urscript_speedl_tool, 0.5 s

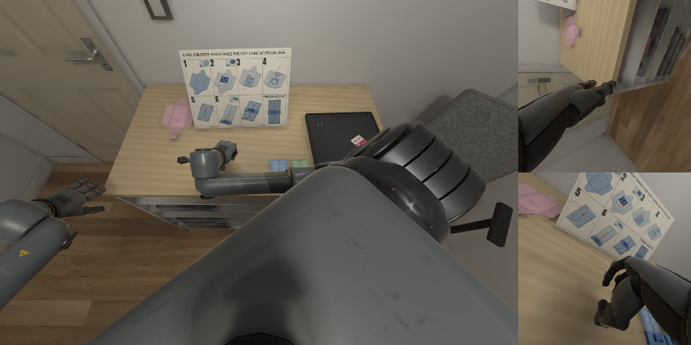R -127 615 366, 3 100 7, 29 -7 96, 14, tips 17 25 108, 26 67 109, 6 44 74, -13 40 67. L -576 564 143, -63 76 -15, -18 -33 -92, 47, tips 71 -87 87, 34 -145 94, 6 -155 99, -22 -148 93. Base. Camera 1529, 0 89 45, 100 0 0

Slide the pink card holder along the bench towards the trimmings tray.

speedl(in_tool([0.000, 0.000, 0.000, 0.00, 0.00, 0.00]), a=5) # right
rq_move(218) # right
set_thumb([0.000, 0.000, 0.000]) # right
set_index([0.000, 0.000, 0.000]) # right
set_middle([0.000, 0.000, 0.000]) # right
set_ring([0.000, 0.000, 0.000]) # right
speedl(in_tool([0.000, 0.001, 0.001, 0.00, 0.00, 0.00]), a=5) # left
rq_move(131) # left
set_thumb([0.000, 0.000, 0.000]) # left
set_index([0.000, 0.000, 0.000]) # left
set_middle([0.000, 0.000, 0.000]) # left
set_ring([0.000, 0.000, 0.000]) # left
set_base([0.000, 0.000, -0.576])
